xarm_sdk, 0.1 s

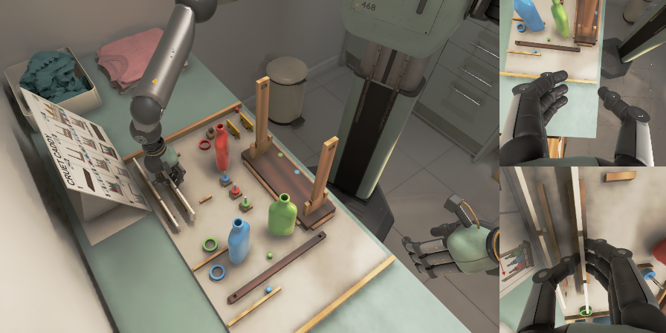R 620 -361 56, -7 3 -100, -94 33 8, 0, tips 0 -10 144, 23 8 146, 0 8 146, -23 8 146. L 543 298 310, -18 -51 -84, -95 30 3, 46, tips 0 33 144, 23 -31 146, 0 -31 146, -23 -32 146. Base. Camera 978 204 949, -48 -36 -80, -59 81 -1
right.set_servo_cartesian([620.0, -360.7, 56.3, 175.6, 0.4, -109.1])
right.set_gripper_position(0)
right.move_thumb(0.0, -9.8, 144.3)
right.move_index(23.0, 7.8, 146.4)
right.move_middle(0.0, 7.7, 146.4)
right.move_ring(-23.0, 7.7, 146.4)
left.set_servo_cartesian([543.5, 297.5, 309.7, 178.3, -32.6, -106.8])
left.set_gripper_position(313)
left.move_thumb(0.0, 33.1, 144.3)
left.move_index(23.0, -31.3, 146.4)
left.move_middle(0.0, -31.1, 146.2)
left.move_ring(-23.0, -31.7, 146.5)
base.move(0.0, 0.0, 0.0)

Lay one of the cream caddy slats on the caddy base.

right.set_servo_cartesian([619.4, -361.2, 77.8, 175.5, 0.3, -109.0])
right.move_thumb(0.0, 15.0, 129.0)
right.move_index(23.0, -7.7, 139.5)
right.move_middle(0.0, -7.7, 139.5)
right.move_ring(-23.0, -7.7, 139.6)
left.set_servo_cartesian([543.2, 297.5, 309.6, 178.3, -32.5, -106.8])
left.set_gripper_position(318)
left.move_index(23.0, -30.7, 146.4)
left.move_ring(-23.0, -31.9, 146.5)
